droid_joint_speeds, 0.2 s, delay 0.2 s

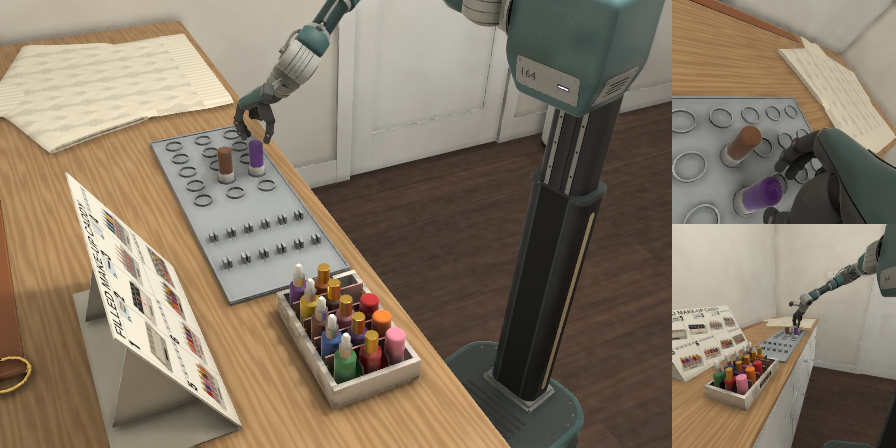R joints 91 96 -121 111 36 -64 102, 370 -533 108, 0 0 -100, 42 -91 0, 38, tips 15 21 124, 24 73 126, 6 74 126, -10 40 66, -22 39 60. Torso joints 819. Base. Camera 1141 661 913, -52 -61 -60, -77 64 2

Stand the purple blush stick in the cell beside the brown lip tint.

[-0.06, -0.06, -0.05, -0.05, -0.05, 0.07, 0.11, 0.72, 0.000, 0.018, 0.000, 0.000, -0.023, 0.000, 0.000, -0.022, 0.000, 0.000, 0.000, 0.000, 0.000, 0.000, 0.000, 0.000, 0.000, 0.000, 0.00]
